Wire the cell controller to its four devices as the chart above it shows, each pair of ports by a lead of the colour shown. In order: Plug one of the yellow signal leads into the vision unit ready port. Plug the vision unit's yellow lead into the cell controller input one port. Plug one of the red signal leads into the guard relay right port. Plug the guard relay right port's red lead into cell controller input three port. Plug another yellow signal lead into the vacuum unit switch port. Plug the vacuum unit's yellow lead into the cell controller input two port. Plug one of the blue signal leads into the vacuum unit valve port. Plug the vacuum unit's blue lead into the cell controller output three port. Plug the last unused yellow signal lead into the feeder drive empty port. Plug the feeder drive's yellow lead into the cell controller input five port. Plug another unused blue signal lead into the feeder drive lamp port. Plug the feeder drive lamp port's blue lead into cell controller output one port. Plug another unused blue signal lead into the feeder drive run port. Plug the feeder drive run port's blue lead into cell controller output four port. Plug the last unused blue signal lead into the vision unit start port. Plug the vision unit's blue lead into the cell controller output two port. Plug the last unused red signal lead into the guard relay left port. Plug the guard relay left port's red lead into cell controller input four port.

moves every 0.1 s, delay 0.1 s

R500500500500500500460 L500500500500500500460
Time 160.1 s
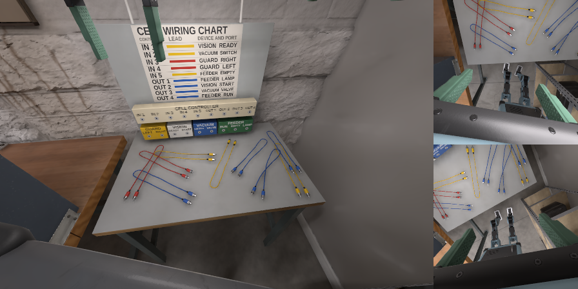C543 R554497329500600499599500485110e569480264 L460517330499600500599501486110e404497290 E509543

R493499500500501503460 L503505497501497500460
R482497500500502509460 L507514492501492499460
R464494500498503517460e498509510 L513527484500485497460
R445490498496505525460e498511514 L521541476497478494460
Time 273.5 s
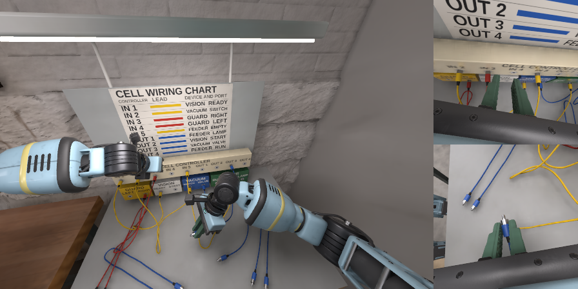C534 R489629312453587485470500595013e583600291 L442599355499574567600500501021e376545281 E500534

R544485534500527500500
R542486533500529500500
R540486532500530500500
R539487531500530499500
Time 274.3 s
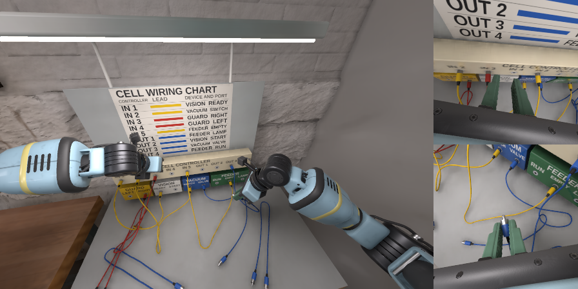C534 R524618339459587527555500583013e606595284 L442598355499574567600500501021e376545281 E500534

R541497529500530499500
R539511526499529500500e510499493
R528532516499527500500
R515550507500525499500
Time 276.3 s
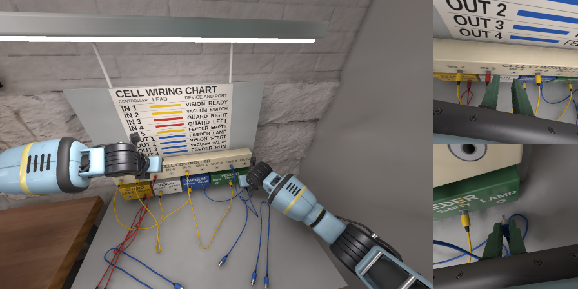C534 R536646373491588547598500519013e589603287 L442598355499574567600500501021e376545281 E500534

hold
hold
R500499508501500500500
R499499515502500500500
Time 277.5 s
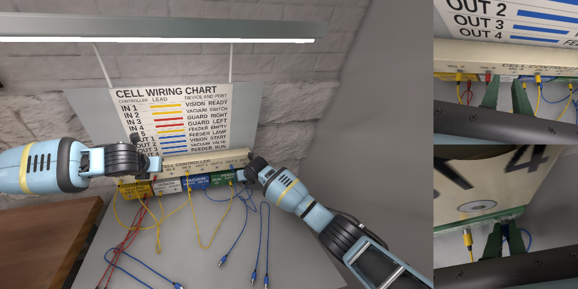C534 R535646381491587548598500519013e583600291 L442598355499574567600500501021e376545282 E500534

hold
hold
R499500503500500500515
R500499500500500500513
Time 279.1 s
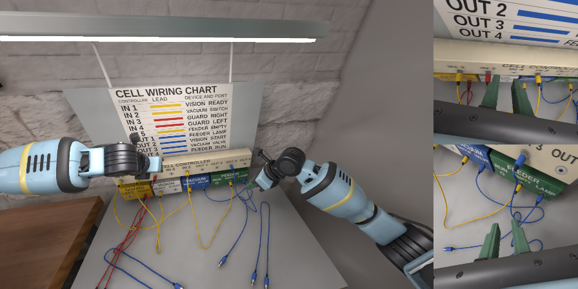C534 R532619346455586525547499588021e611592282 L442598355499574567600500501021e376545281 E500534

R482512471500469501500
R483513471500469501500
R483514470500468500500
R483514469500468500500
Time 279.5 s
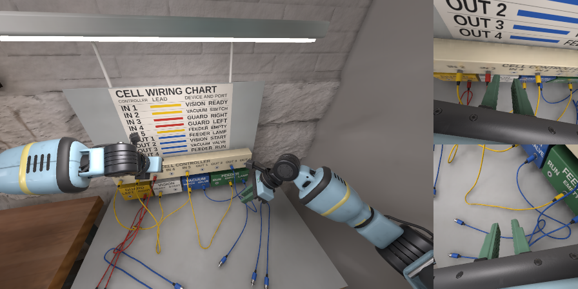C534 R525625333448585501501500600021e609594282 L442598354499574567600500501021e376545281 E500534

R482514468500469501500
R481516465500469501500
R479518460500470501500
R477521457499471500500
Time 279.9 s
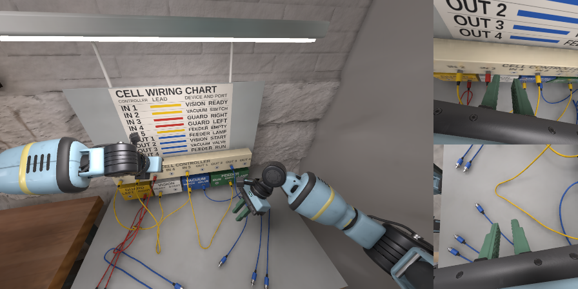C534 R517631317452584477456499590021e604597284 L442598355499574567600500501021e376545281 E500534

R476528456499474500500
R478534461500479500500
R487535474500486500500
R496529490500493500500
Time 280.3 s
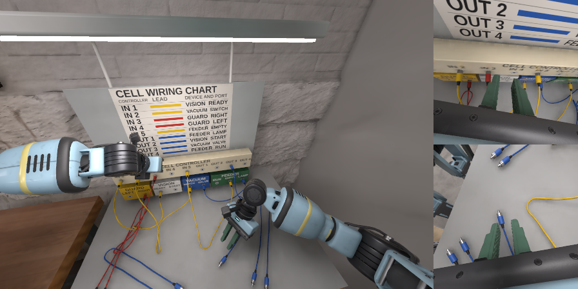C534 R509645302461584462430500572021e596603283 L442598355499574567600500501021e376545281 E500534

R500516498
R500506500
hold
R500500500
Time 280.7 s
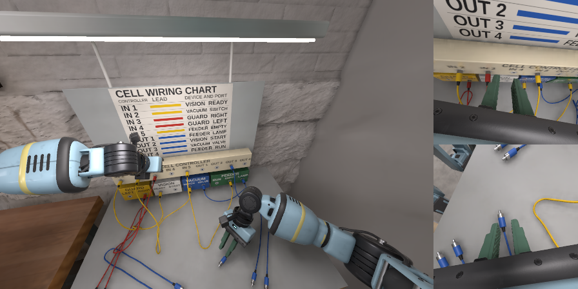C534 R508649301462584461429500570021e595605282 L442598355499574567600500501021e376545281 E500534

R500501499
R498510492500499500500
R497519485500498500500
R497520487
R498516495
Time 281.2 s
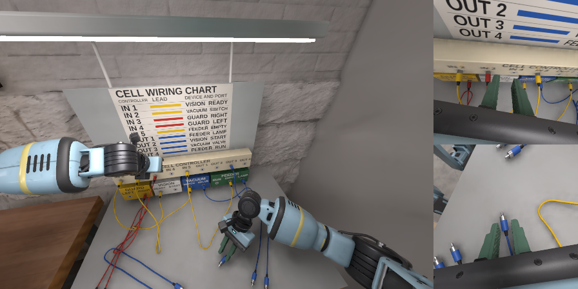C534 R507654297463584461428500569021e594607280 L442598354499574567600500501021e376545281 E500534

R499509499
hold
hold
R500500500500500500479
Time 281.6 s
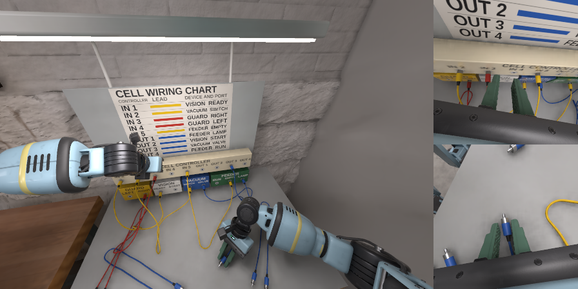C534 R507658296462584461428500569021e594608279 L442598355499574567600500501021e376545281 E500534

hold
hold
hold
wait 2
R499489501
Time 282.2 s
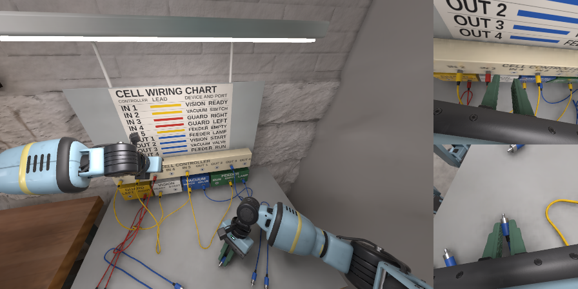C534 R507658296462584461428500569013e594608279 L442598355499574567600500501021e376545281 E500534

R498478504500502500500
R493468515500510500500
R487464526500520500500
R485467533500526500500
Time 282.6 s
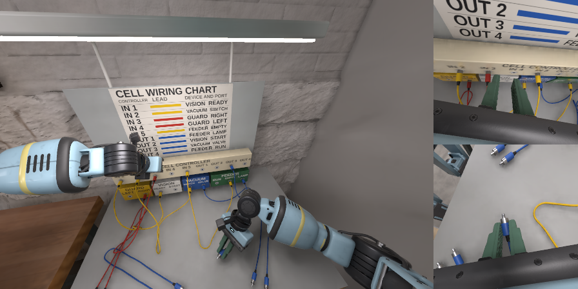C534 R504645303457584467439500579013e594605282 L442598355499574567600500501021e376545281 E500534

R485476532500528500500
R487482529500529500500
R489485526500530499500
R491487524500530499500
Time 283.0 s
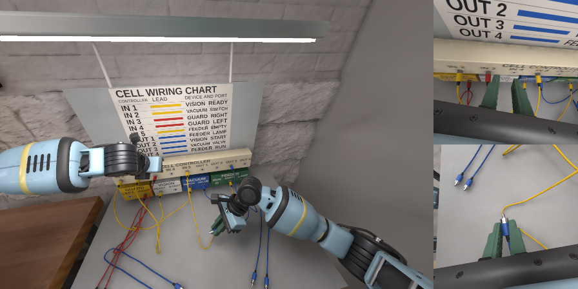C534 R498637315448585488478500598013e592604284 L442598355499574567600500501021e376545281 E500534

R492488523500530500500
R493488521500530500500
R494489520500530499500
R494489520500530499500
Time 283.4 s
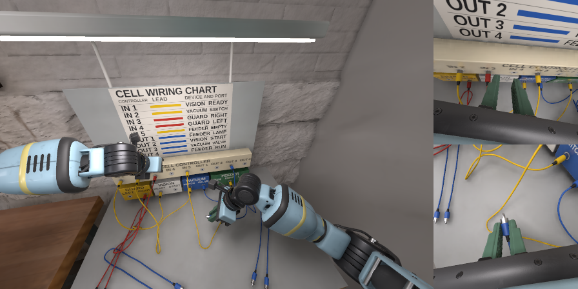C534 R495631325449585512523500597013e588606284 L442598355499574567600500501021e376545281 E500534

R494489520499530499500
R494489520499530499500
R495488520500530499500
R494487521500530500500
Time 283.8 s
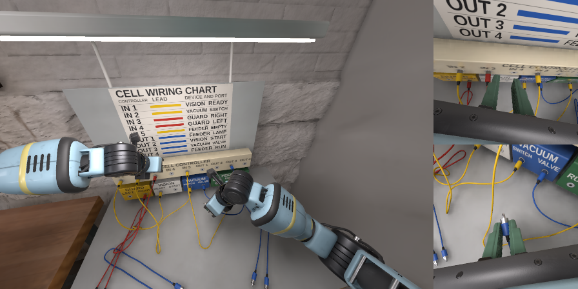C534 R492626333460586532563500578013e579607286 L442598355499574567600500501021e376545281 E500534

R494487523499529500500
R493485525499529499500
R491483528499529499500
R488483536500528499500
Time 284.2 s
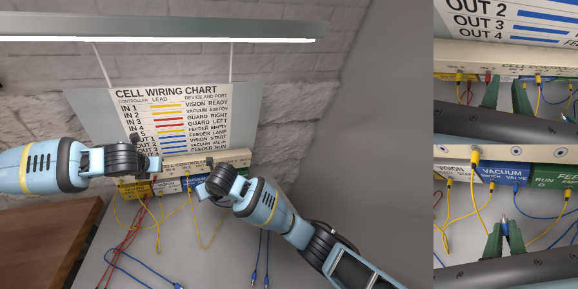C534 R489620345478587545590500543013e564604290 L442598355499574567600500501021e376545281 E500534

R487487541500525499500
R490497536500516500500
R494506526500506500500
R498507514
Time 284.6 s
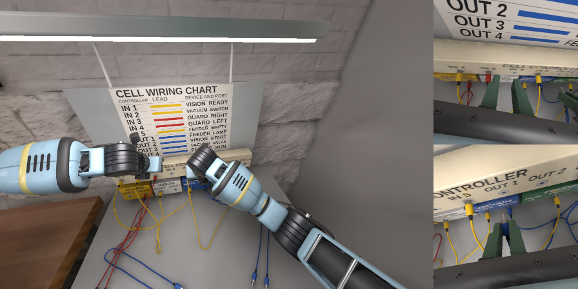C534 R485618360491587549598500519013e551596295 L442599355499574567600500501021e376545281 E500534

hold
R500501500
R500501500
R500501502500500500500
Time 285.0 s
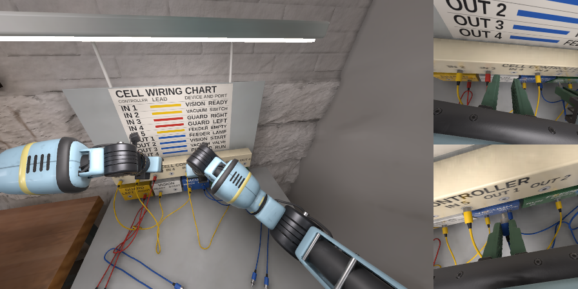C534 R484619361490587549598500520013e551596295 L442598355499574567600500501021e376545281 E500534

R501501510501501501500
R502501517503501501500
R501501517e500492505
R499500514
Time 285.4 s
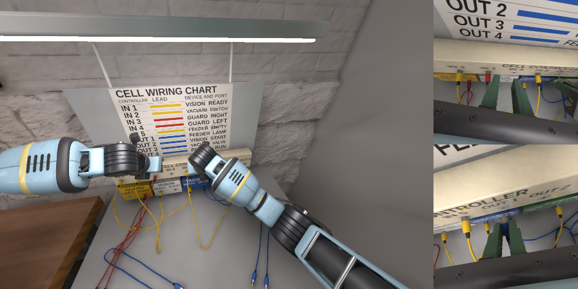C534 R485619367490585551598500519013e550594296 L442598355499574567600500501021e376545281 E500534

R498499513
R497501511
R498501510
hold
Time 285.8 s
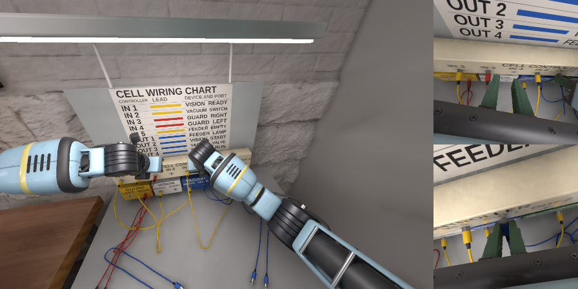C534 R484619371491586550598500518013e548591298 L442598355499574567600500501021e376545282 E500534

hold
R499501503501500500514
R500500499500500500500
R503493489
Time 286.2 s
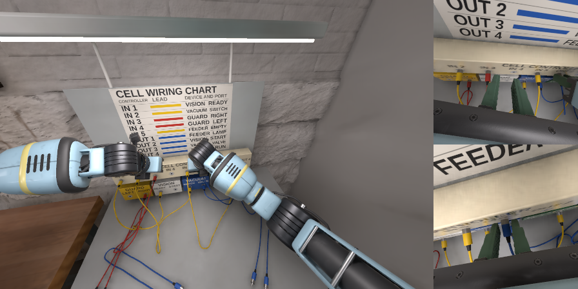C534 R484619370491586550598500518027e549591297 L442598355499574567600500501021e376545281 E500534

R507486478500499501500
R516491466500492500500
R523501457500484500500
R526510457500477500500
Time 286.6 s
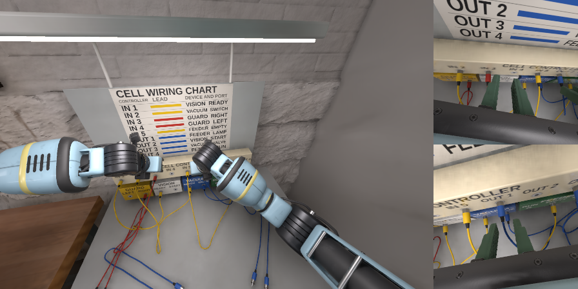C534 R490616357485586549595500530027e560599294 L442598355499574567600500501021e376545281 E500534

R524513460500472500494e553518483
R521513465499469500500
R518512468499468500500
R515511471500469500500
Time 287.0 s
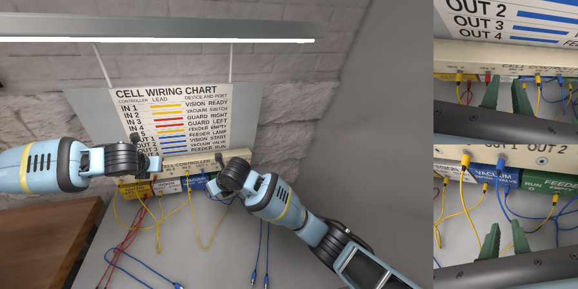C534 R500621341465586538574500568021e581605288 L442598355499574567600500501021e376545281 E500534

R513510474500469500500
R513509475500468499500
R513508476500468500500
R512508476499469500500
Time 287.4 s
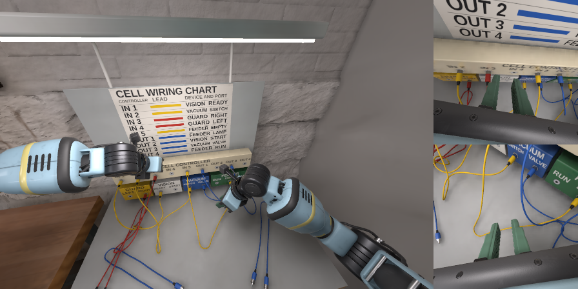C534 R505625330452586518535499594021e594604284 L442599355499574567600500501021e376545281 E500534

R513508477499469500500
R513508477500469500500
R514508477500469500500
R515508476500469499500
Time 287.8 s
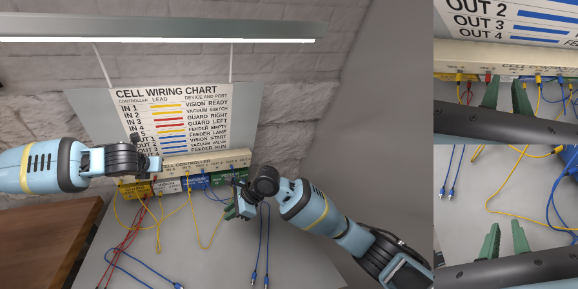C534 R511629320450586494489500599021e601601282 L442599355499574567600500501021e376545281 E500534

R516508475500469499500
R517509473500468500500
R519510472500469500500
R521512468500469500500
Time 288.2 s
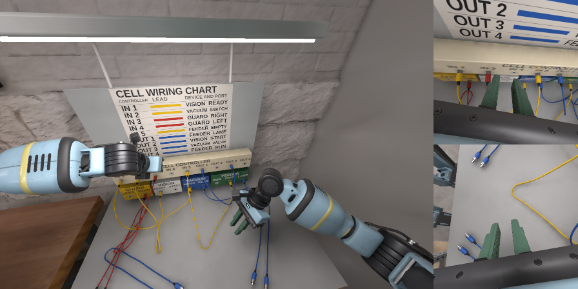C534 R519632308458586472445500584021e605599281 L442599355499574567600500501021e376545281 E500534

R524514465501469499500
R527522463501472499500
R528529463500475500500
R519532474500482500500
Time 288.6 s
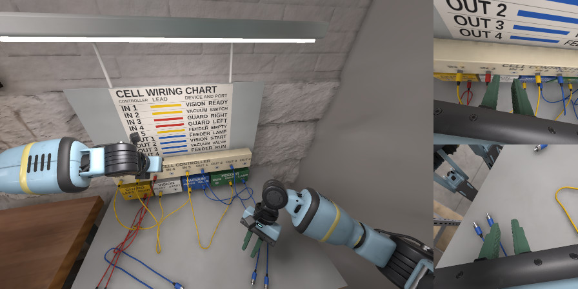C534 R530641293473587458416500554021e611600276 L442599355499574567600500501021e376545281 E500534

R508528489500491499500
R502518498500497499500
R500506500500499500500
R500500500
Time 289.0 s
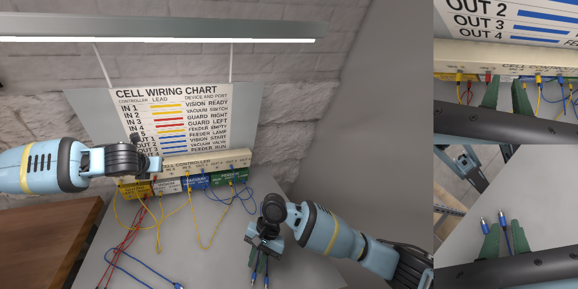C534 R533649290477587456411500546021e611601274 L442599355499574567600500501021e376545281 E500534

hold
R500501500
R500508494500499500500
R501517486500497500500
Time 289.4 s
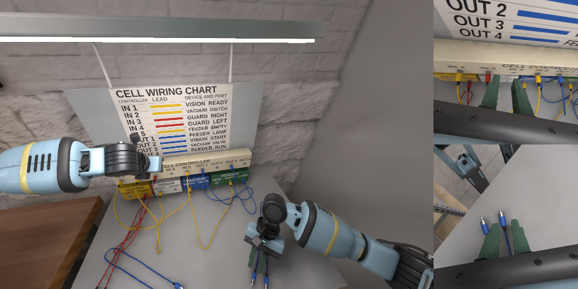C534 R533651289477587455411500546021e611602273 L442599355499574567600500501021e376545281 E500534

R501520488
R500516494
R499510499
hold
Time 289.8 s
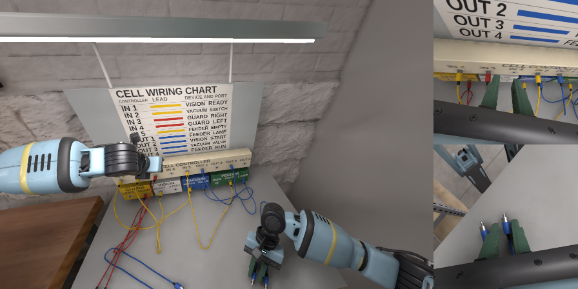C534 R533657285478587455410500544021e611604271 L442599355499574567600500501021e376545281 E500534

hold
R500499500500500500479
hold
hold
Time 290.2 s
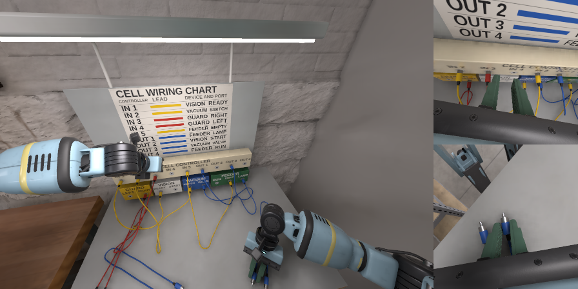C534 R533657286478587455410500544013e610604271 L442599355499574567600500501021e376545281 E500534

hold
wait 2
R500489500
R499477502500502500500
R491465514500510500500
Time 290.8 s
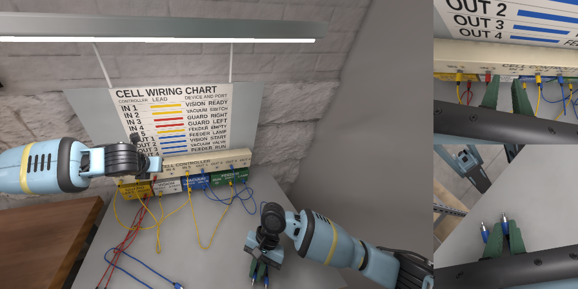C534 R532653286477587456411500545012e611603272 L442599355499574567600500501021e376545281 E500534

R484459527500519500500
R478465536500525500500
R476476539499529500500
R478484537499531500500
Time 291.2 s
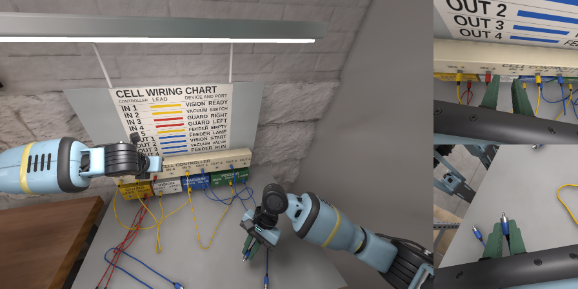C534 R524638300464587465431501573012e608601278 L442599355499574567600500501021e376545281 E500534

R481487534500531500500
R484489530501531500500
R485489528501532500500
R486490526500532500500
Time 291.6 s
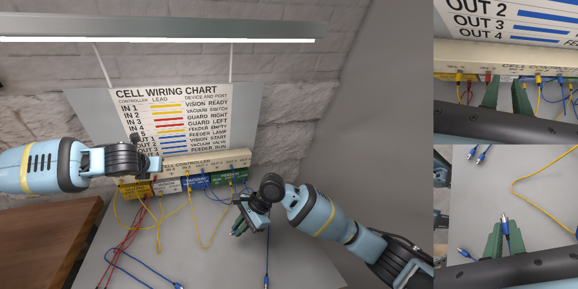C534 R516633313453587486472500596012e604601279 L442599355499574567600500501021e376545281 E500534

R487491526500532500500
R488491525500531500500
R489491525500531500500
R489492526500532500500
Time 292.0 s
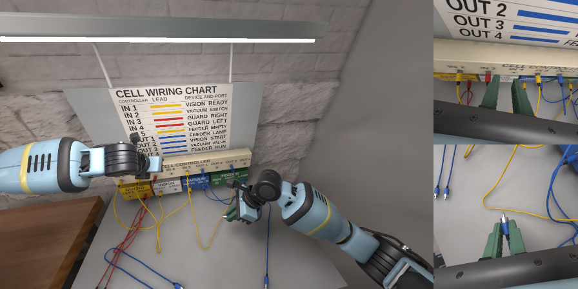C534 R511629324452587509519501598012e600603281 L442599355499574567600500501021e376545281 E500534

R489494526500532500500
R490500526500532500500
R491507525500531499500
R494519520499531499500
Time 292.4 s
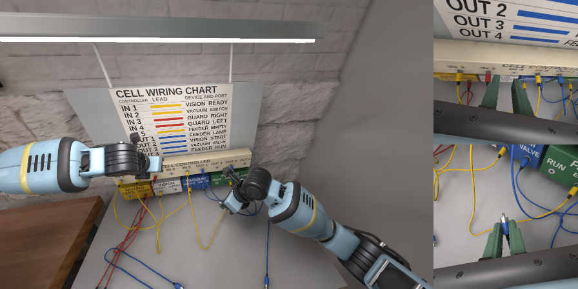C534 R506629336462587530562500579012e590606283 L442599355499574567600500501021e376545281 E500534

R498528517500532500500
R499535519500531500500
R499535526500530499500
R496527539500528499500
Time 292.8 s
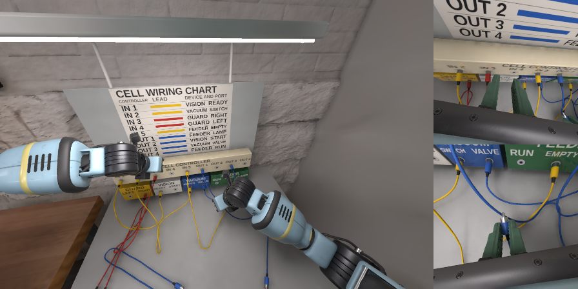C534 R505642346479588543591501542012e578613281 L442598355499574567600500501021e376545281 E500534

R493516549500524500500
R493507545500515500500
R495503532500506500500
R498501516500501500500
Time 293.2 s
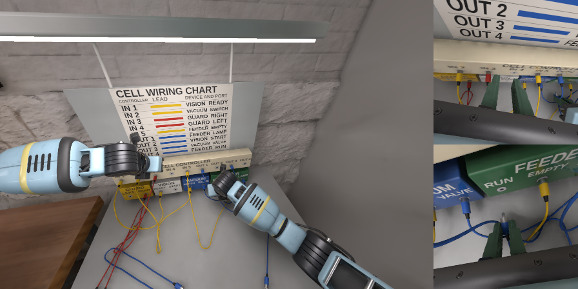C534 R502646364490588547598500519012e564608287 L442599355499574567600500501021e376545281 E500534

R500500505
hold
hold
R501499509
R501499518501500499500
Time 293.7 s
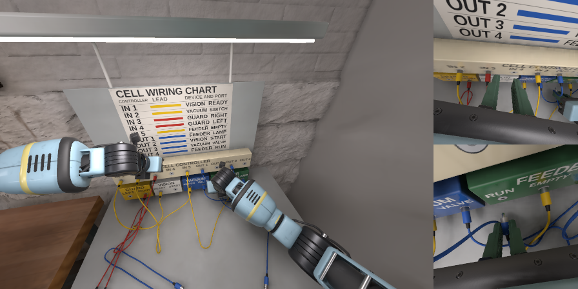C534 R502646365490588547598500520012e563607288 L442599355499574567600500501021e376545281 E500534

R499499518
R498500514500500500500
R498500512
R498500512
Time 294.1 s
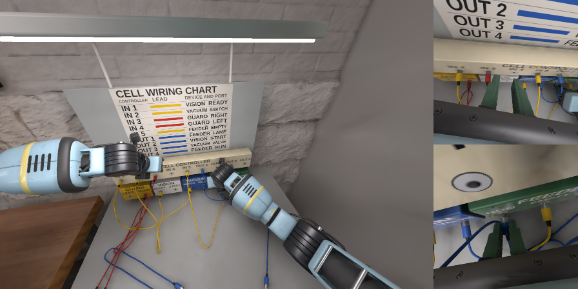C534 R502646372491588547598500519012e559603291 L442599355499574567600500501021e376545281 E500534

R498500510
hold
R499500506
hold
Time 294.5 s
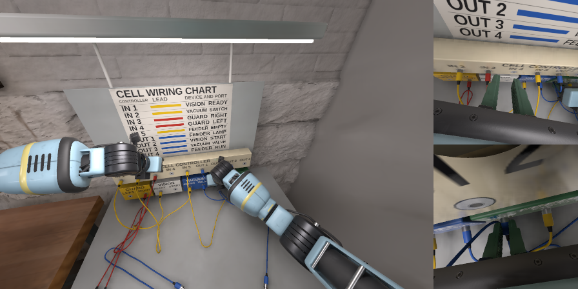C534 R501646374491588546598500519012e558602292 L442598355499574567600500501021e376545282 E500534

hold
R500500503501500500514
R500498499500500500500
R502492489
R504485478500499500500
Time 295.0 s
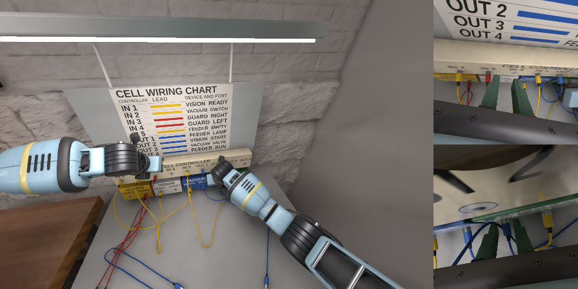C535 R502644372491588546598500519026e559603291 L442599355499574567600500501021e376545281 E500534

R507483463500492500500e531514489
R509486451500483500500
R510491448500476500500
R510493452499472500495
